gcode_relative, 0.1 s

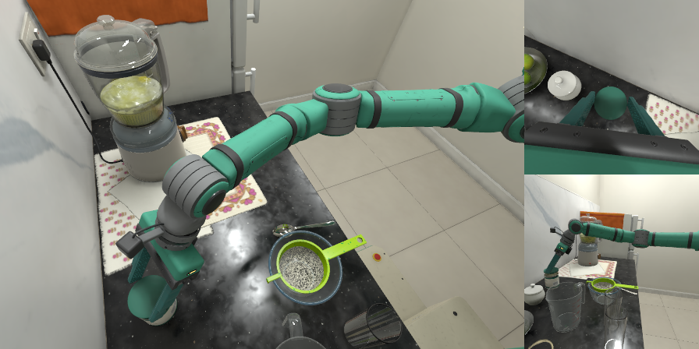R 59 886 118, -16 50 -85, 95 30 0, 78. Camera -131 771 668, 54 -30 -78, -40 -91 7

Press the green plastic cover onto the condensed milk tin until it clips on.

G91 G1 X0.0 Y0.0 Z0.0 A0.0 B0.0 C0.0 S67.9
